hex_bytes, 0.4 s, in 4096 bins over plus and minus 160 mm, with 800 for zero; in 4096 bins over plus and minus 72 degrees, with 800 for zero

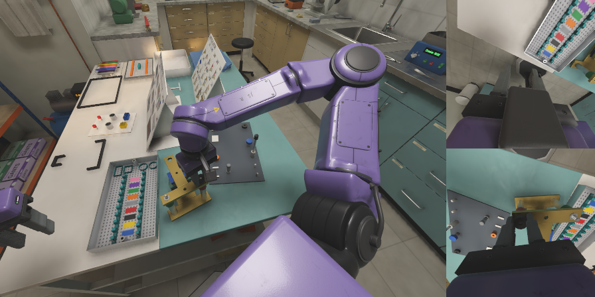R -68 456 284, 0 100 0, -79 0 -62, 27. L -402 399 111, 0 100 0, 86 0 51, 42. Base. Head -40 49. Camera 600, 0 75 66, 100 0 0

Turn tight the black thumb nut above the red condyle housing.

800800800802802D7FCE18008008008008008008E9800800800800800
